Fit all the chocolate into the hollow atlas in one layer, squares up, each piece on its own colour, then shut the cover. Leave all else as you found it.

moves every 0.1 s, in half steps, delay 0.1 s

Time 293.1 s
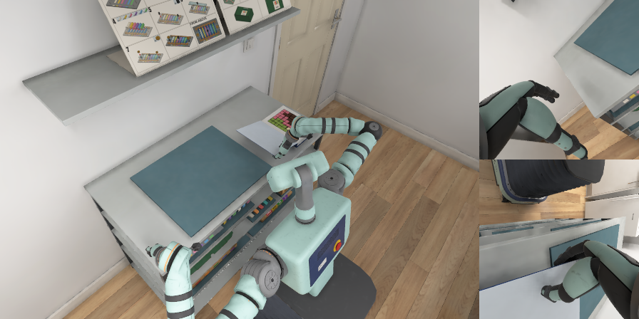C548 R556763508470575559452542423036t513516605i518564605m504566605e649715488 L448737354500600500580500440081t513510603i518411604m503410605e481736282

R517452505509520528500i500497500m499497500
R518448511507522528500t500503500i500497500m499497500
R519448517508524526500t500503500i500497500m500497500
R520448524508524524500t500503499i500497499m500496499
R524448528506524523500t500503499
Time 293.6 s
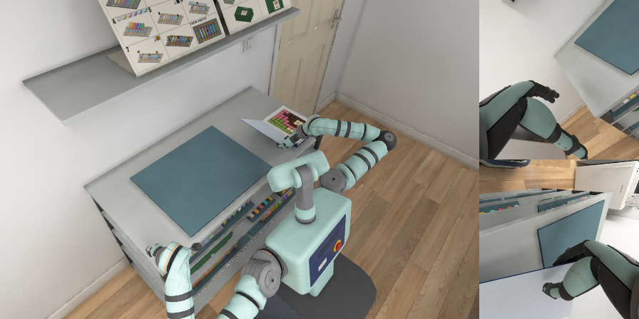C548 R561748513468560573426532441026t513521604i518559605m504561605e660717476 L448737354500600500580500440081t513510603i518411604m503410605e481736282

R530448536502524525500t500503500i500498500m500497500
R535452542500526524500t500502500
R539456547500526522500i500499500m500498500e518516475
R544462552498524522500t500502500i500498500m500497500
R546470554494524521500t499498500i500500501m500498500
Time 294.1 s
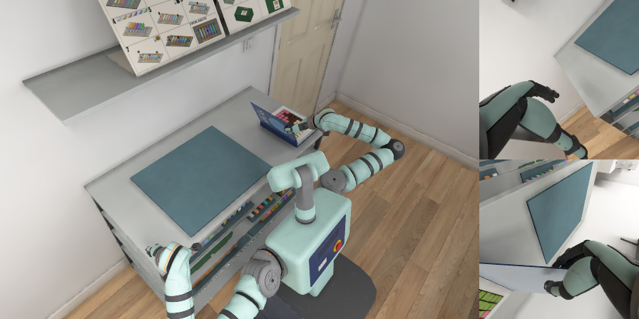C548 R572736527474554580409513461021t513524604i518557605m504558605e666721467 L448737354500600500580500440081t513510603i518411604m503410605e481736282

R547476557492524521500t499496500i500502500m500500501
R549484557490522521500i500502500m500501500
R549492559488520520500t500496501i500503500m500502500
R551502559488520522500i500503500m500503499
R549510559486522522500t500497500i500503500m500503500
